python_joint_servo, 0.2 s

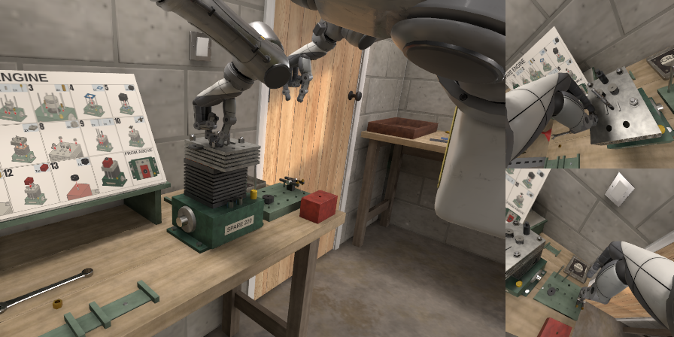R joints 93 81 -87 134 62 -68 82, 592 -248 352, 0 0 -100, 100 -1 0, 12, tips 15 30 134, 16 70 136, 7 47 81, -11 44 71. L joints 101 40 -100 120 59 -81 123, 612 16 255, 0 1 -100, -97 -25 0, 0, tips 16 -37 133, 18 -60 135, 6 -47 77, -11 -43 68. Torso joints 690. Base. Camera 42 512 422, 64 -71 -29, -73 -68 6
right.servo_j([1.622, 1.421, -1.522, 2.347, 1.089, -1.179, 1.439])
right.gripper.move(0.012)
right.move_thumb(0.015, 0.030, 0.134)
right.move_index(0.016, 0.070, 0.136)
right.move_middle(0.007, 0.047, 0.081)
right.move_ring(-0.011, 0.044, 0.071)
left.servo_j([1.757, 0.690, -1.746, 2.096, 1.028, -1.409, 2.145])
left.gripper.move(0.000)
left.move_thumb(0.016, -0.037, 0.133)
left.move_index(0.018, -0.060, 0.135)
left.move_middle(0.006, -0.047, 0.077)
left.move_ring(-0.011, -0.043, 0.068)
torso.move(0.690)
base.move(0.000, 0.000, 0.000)

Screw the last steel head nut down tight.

right.servo_j([1.620, 1.421, -1.523, 2.347, 1.086, -1.179, 1.440])
right.move_thumb(0.015, 0.030, 0.135)
right.move_ring(-0.011, 0.043, 0.071)
left.servo_j([1.717, 0.817, -1.776, 2.142, 0.860, -1.096, 1.757])
left.move_thumb(0.017, -0.045, 0.131)
left.move_index(0.019, -0.051, 0.131)
left.move_middle(0.006, -0.047, 0.074)
left.move_ring(-0.011, -0.043, 0.065)
